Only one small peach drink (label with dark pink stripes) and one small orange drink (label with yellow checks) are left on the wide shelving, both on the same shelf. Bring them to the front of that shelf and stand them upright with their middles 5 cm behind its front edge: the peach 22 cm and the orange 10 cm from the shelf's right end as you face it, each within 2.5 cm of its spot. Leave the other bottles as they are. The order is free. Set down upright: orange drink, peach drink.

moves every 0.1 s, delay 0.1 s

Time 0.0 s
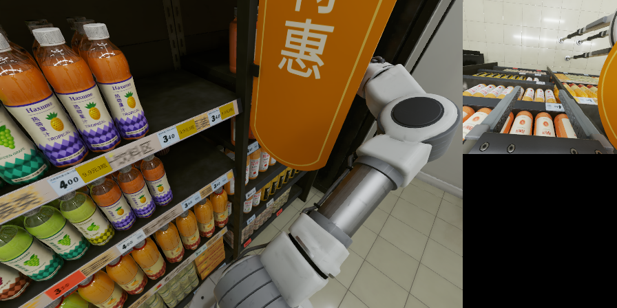C541 R557598395500600500426500433080e569546312

hold
R500501500
R500504500e500504500
R500508500e500508500
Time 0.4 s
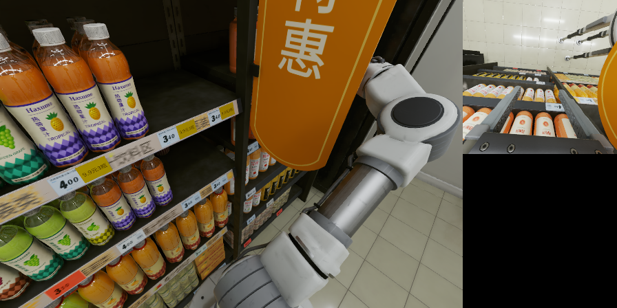C541 R557598395500600500426500433080e569546312

R500512500e500512500
R500515500e500515500
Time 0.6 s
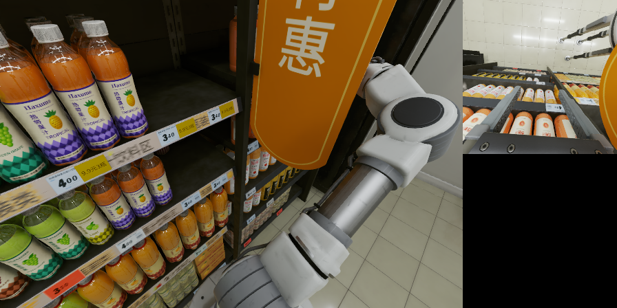C541 R557599395500600500426500433080e569546312

R500519500e500519500
R500522500e500521500
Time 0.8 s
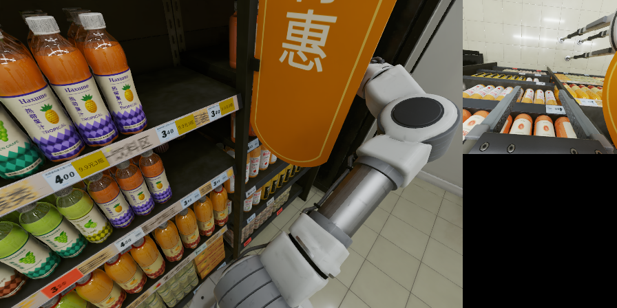C541 R557599395500600500426500433080e569546312

R500525500e501523500
R500525500e501523500
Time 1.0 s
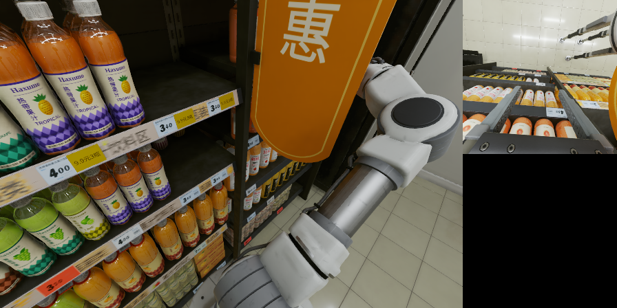C541 R557599395500600500426500433080e569546312

R500524500e501523500
R500522500e500521500
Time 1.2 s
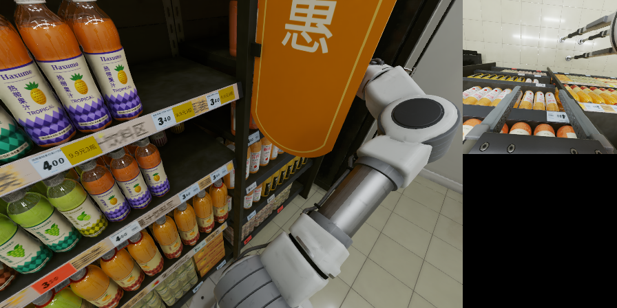C541 R557600395500600500426500433080e570546311

R500521500e500521500
R500520500e500521500
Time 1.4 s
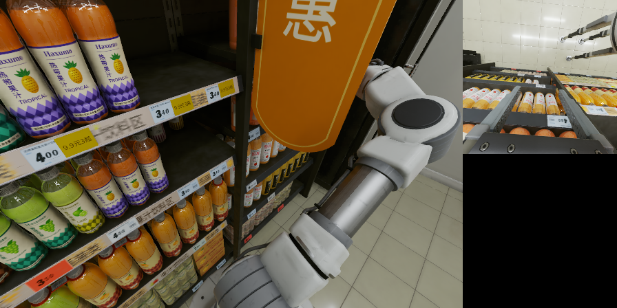C541 R557600395500600500426500433080e570546311

R500520500e500521500
R500520500e500520500
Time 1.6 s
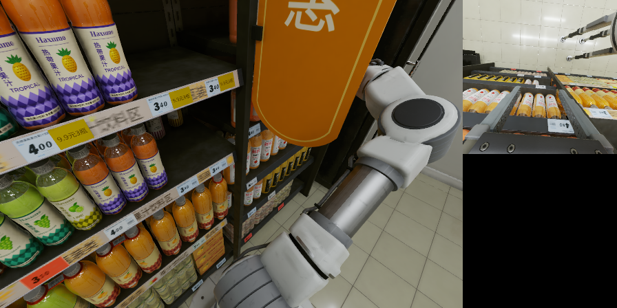C541 R557600395500600500426500433080e570546311

R500520500e500520500
R500520500e500520500
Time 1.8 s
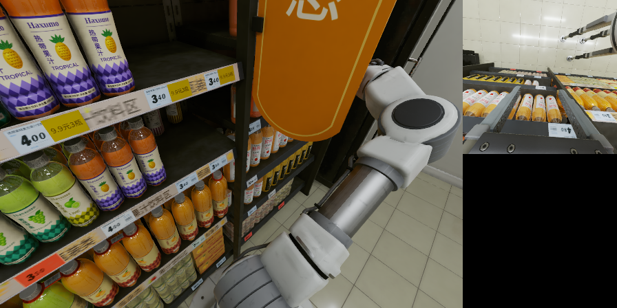C541 R557600395500600500426500433080e570546311

R500519500e500520500
R500519500e500520500
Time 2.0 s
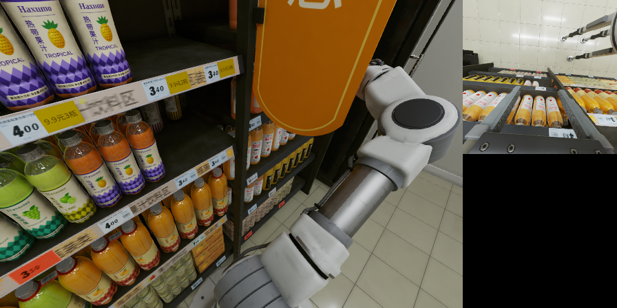C541 R557600395500600500426500433080e570547311

R500520500e500520500
R500520500e500520500
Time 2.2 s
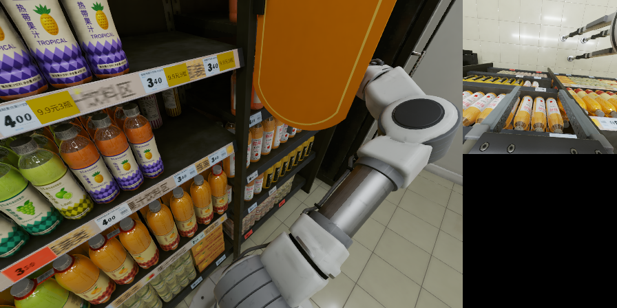C541 R557600395500600500426500433080e570547311

R500520500e499520500
R500522500e500521500
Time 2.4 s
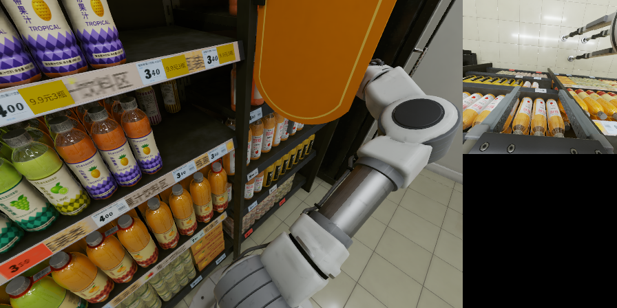C541 R557600395500600500426500433080e570547311

R500521500e500521500
R500521500e500521500
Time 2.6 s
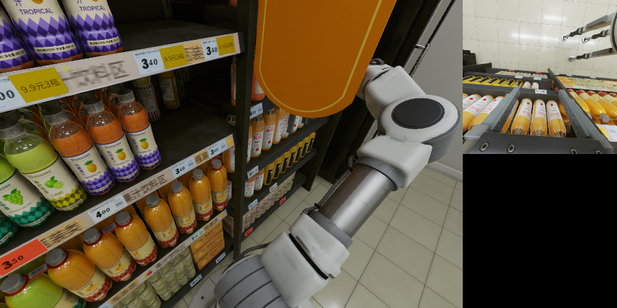C541 R557600395500600500426500433080e570546311

R500521500e500521500
R500520500e500520500
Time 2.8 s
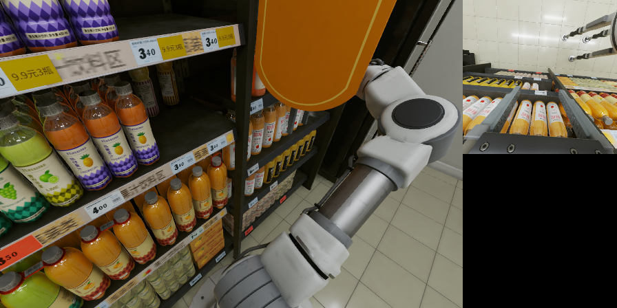C541 R557600395500600500426500433080e570546311

R500520500e500520500
R500521500e500521500
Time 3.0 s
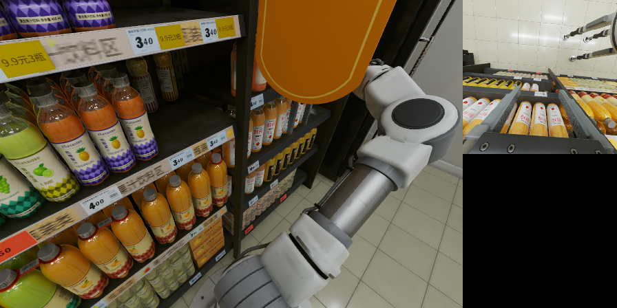C541 R557600395500600500426500433080e570546311

R500521500e500521500
R500521500e500521500
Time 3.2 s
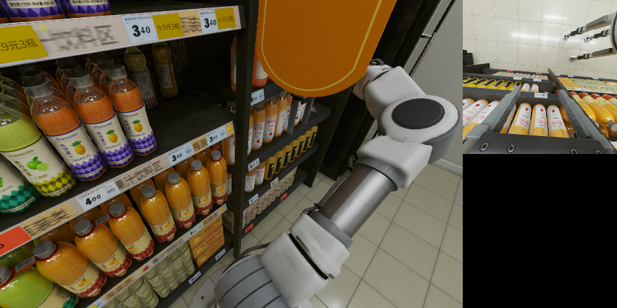C541 R557600395500600500426500433080e570546311

R500519500e500520500
R500520500e500520500
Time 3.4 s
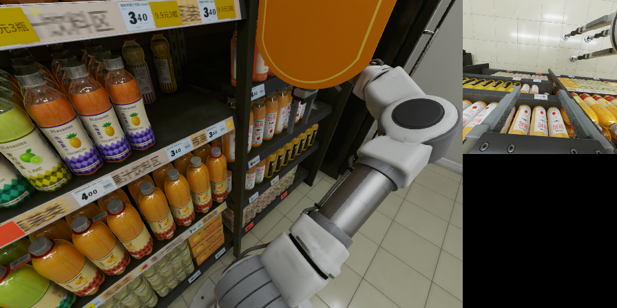C541 R557600395500600500426500433080e570546311

R500521500e500521500
R500521500e500521500
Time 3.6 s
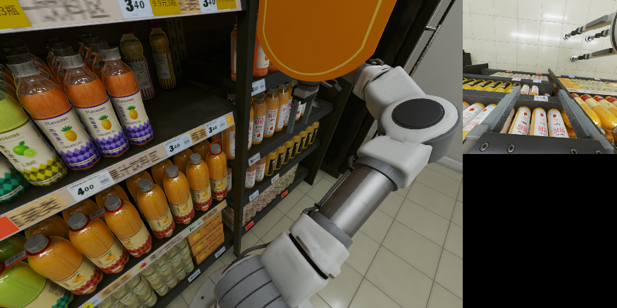C541 R557600395500600500426500433080e570546311

R500520500e500521500
R500519500e500520500
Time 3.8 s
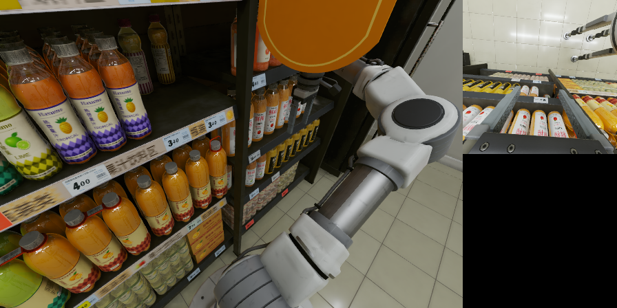C541 R557600395500600500426500433080e570546311

R500518500e499519500
R500516500e498519500
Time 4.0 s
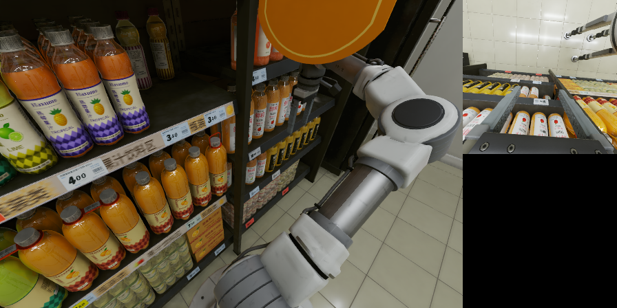C541 R557600395500600500426500433080e570546311

R500512500e498516500
R500508500e499510500
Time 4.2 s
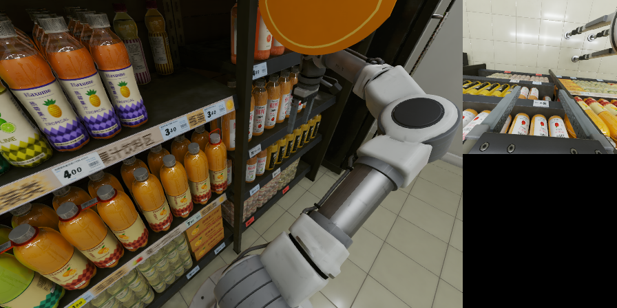C541 R557599395500600500426500433080e569546311

hold
R500502500
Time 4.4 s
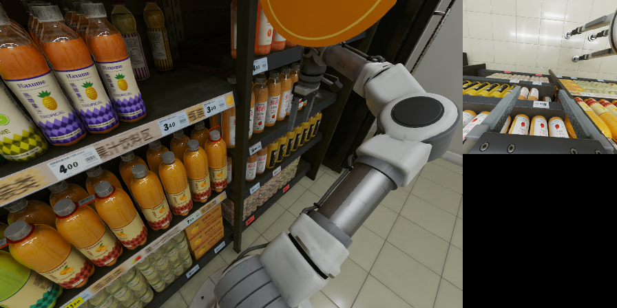C541 R557598395500600500426500433080e569546311

hold
hold
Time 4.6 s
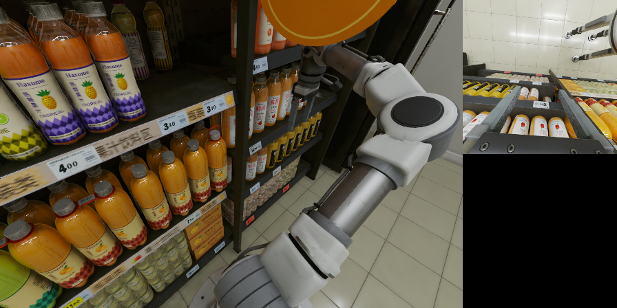C541 R557598395500600500426500433080e569546311

hold
R502499490502499502500
R504496479505498505500
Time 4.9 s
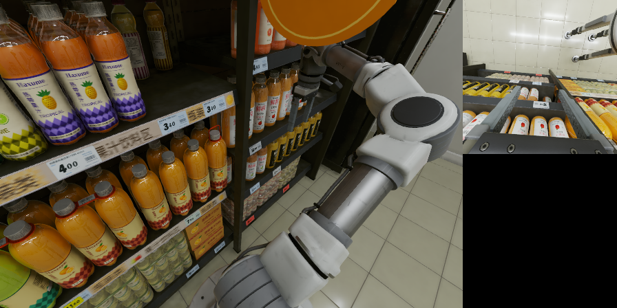C541 R557598395500600500426500433080e569546311

R504492466508497508500
R501490457510496510500
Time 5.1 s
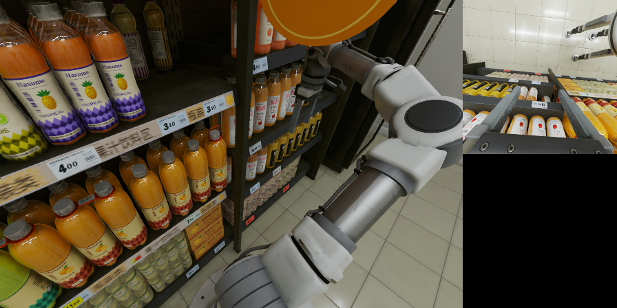C541 R558597391497600503427500432080e572545305

R497486450512495512500
R491483450511495512500e521509430
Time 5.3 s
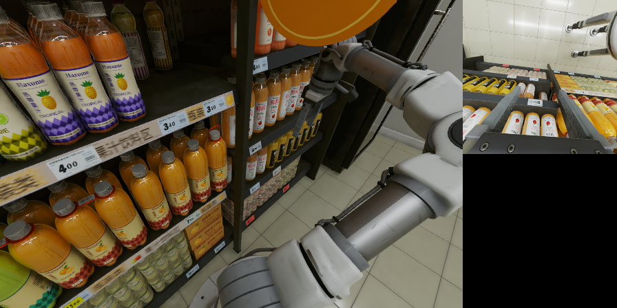C541 R558595382490599510429500430080e578544292

R484481451511496513500e517514435
R478479453510496513500e512517440
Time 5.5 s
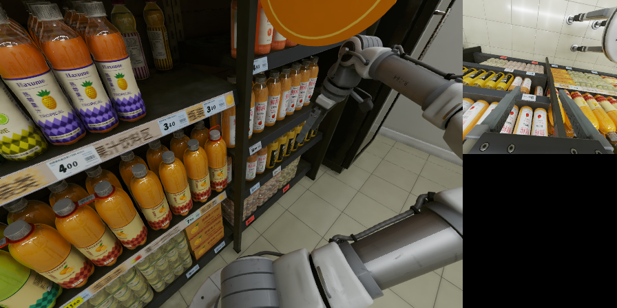C541 R556592372481596519431501427080e582545277

R473477457510496513500e508519448
R467475461510497512500e505519455
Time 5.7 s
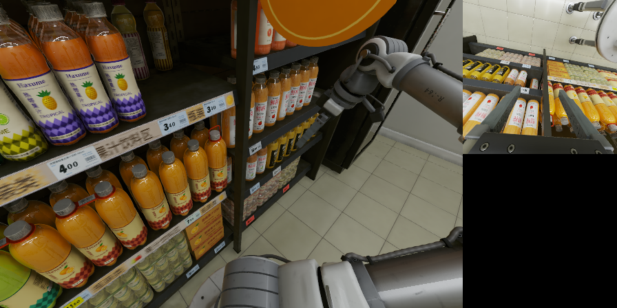C541 R552587362472593526433501426080e585549264

R461473467510497512500e503517464
R456472474509497512500e502515474
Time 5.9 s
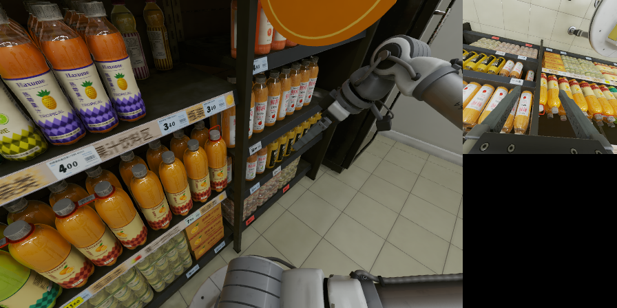C541 R545582353464588532435501424080e585552253

R452471482508497513500
R449470489508498512500
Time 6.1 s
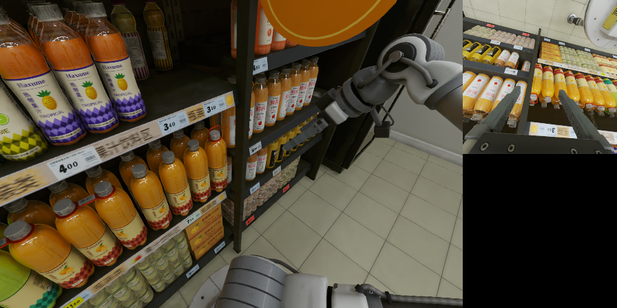C541 R536576348457582538436501423080e586555247

R448471499508498511500
R448472507507498510500e501494513
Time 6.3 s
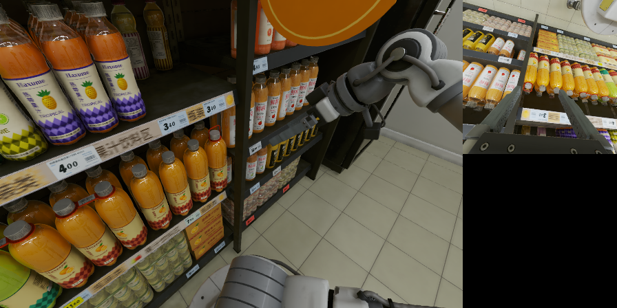C541 R526570345450576542437501423080e585556245

R450474514506498510500
R450474519506499509500
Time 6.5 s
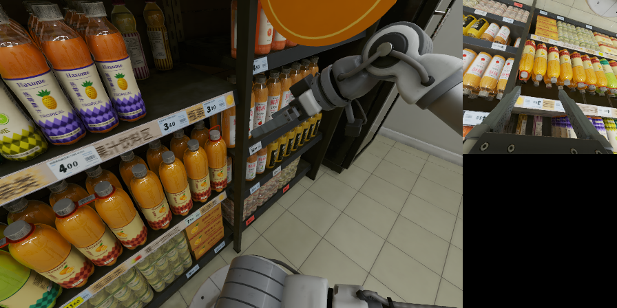C541 R515564346444570545438501422080e585554248

R451476524506499508500
R452477527506499508500e492480530
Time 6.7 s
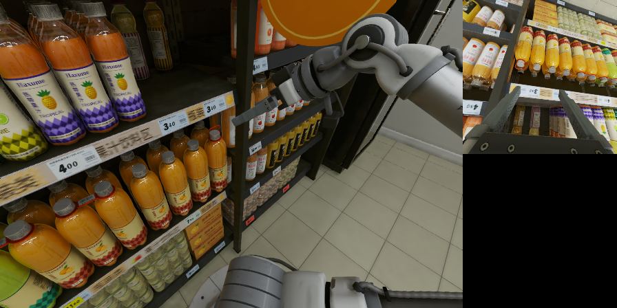C541 R504559350440564547438500421080e584550252

R454478529506500508500e490480532
R456479531506500508500
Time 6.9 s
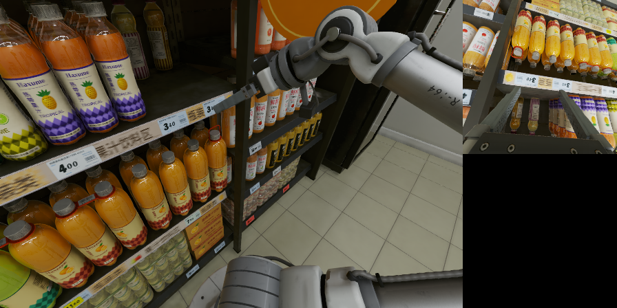C541 R494554356436559549439500421080e582545259

R456481534506500508500
R458482535506500507500
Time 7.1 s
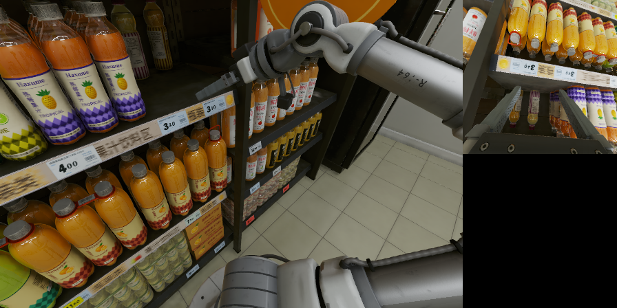C541 R485549362433554551439500421080e579540266

R458483536506501507500
R458483538506501507500
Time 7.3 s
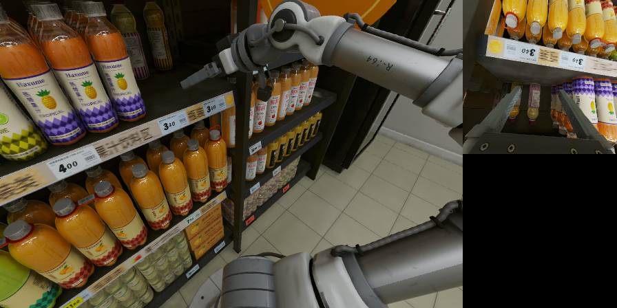C541 R476546369430548553439500421080e575535273

R459485539506501507500
R461486540506501508500
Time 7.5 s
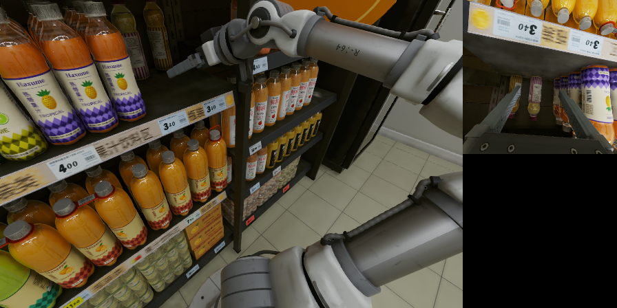C541 R467542377428542555439500421080e569531280

R461487541506501508500
R462489541507501508500
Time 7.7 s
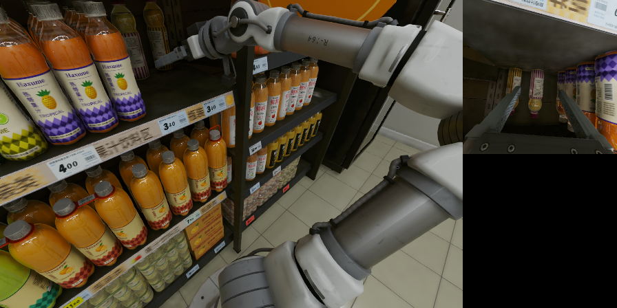C541 R458539385426536557439500421080e564527288

R463490541507502508500
R466492540507502508500
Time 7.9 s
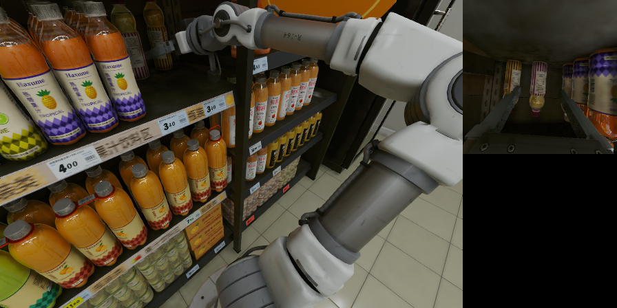C541 R450537394425530559438500421080e558526296

R474494532505502506500
R482497523504501504500
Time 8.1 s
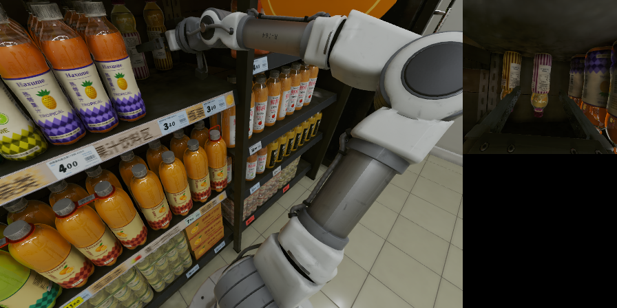C541 R442535402424523561438500422080e552525303

R492498512503501502500
hold
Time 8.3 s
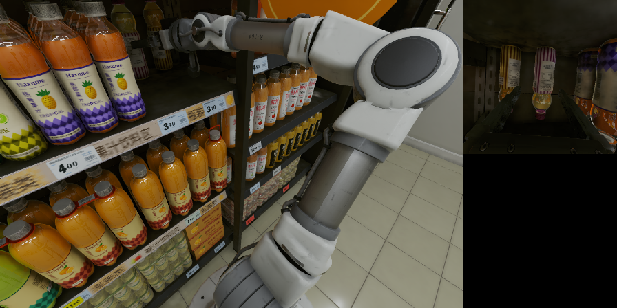C541 R438534407424519562437500422080e548525308

hold
hold
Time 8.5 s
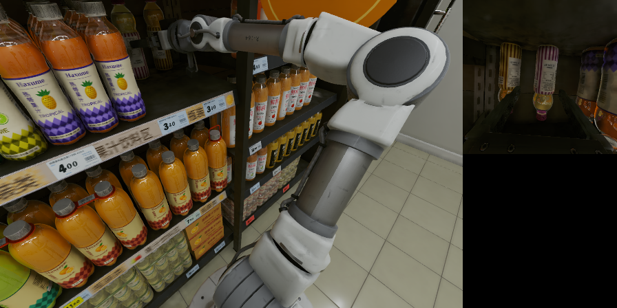C541 R437534408424517562437500423080e547525309

R500501500
hold
R495502502
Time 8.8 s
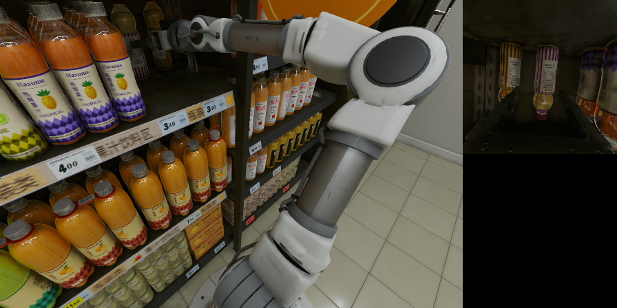C541 R437534408424517562437500423080e547525308

R486506504
R476509509
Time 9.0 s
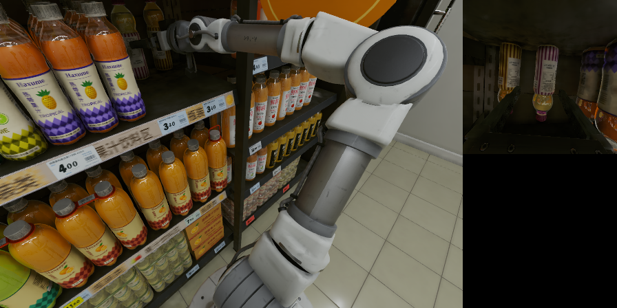C541 R436535408424517562437500423080e546525309

R468509515
R466508520
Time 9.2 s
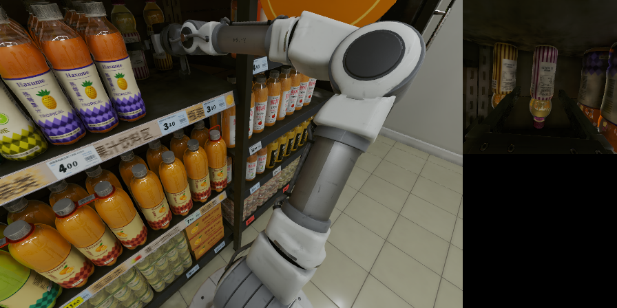C541 R430537411424517562437500423080e542524311

R469504520
R476500519
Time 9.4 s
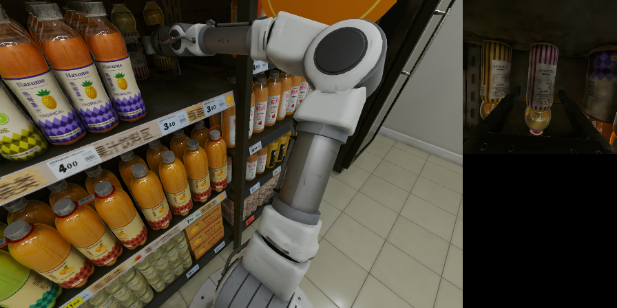C541 R423538415424517562437500422080e535524316

R482499515
R489500510
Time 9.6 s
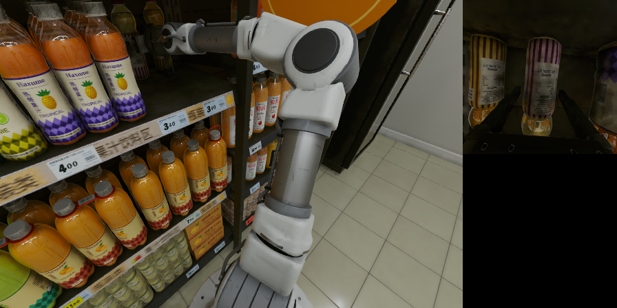C541 R418538419424517562437500422080e530525320

R494501505
hold
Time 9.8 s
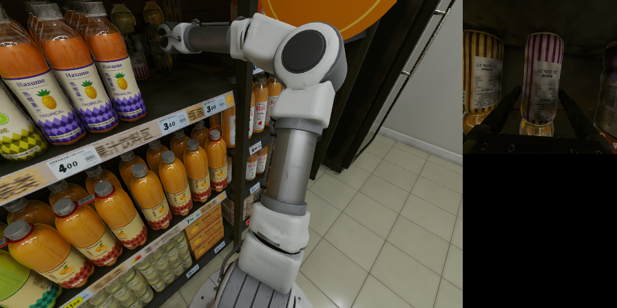C541 R416538421424518562437500423080e527525322

R500500500
R501500499500500500460
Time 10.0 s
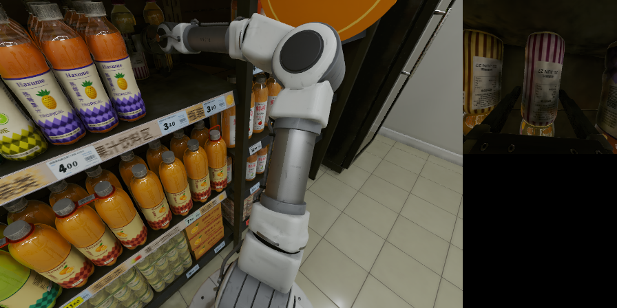C541 R416538421424517562437500423080e526526322

R500500500500500500460
R500500500500500500460
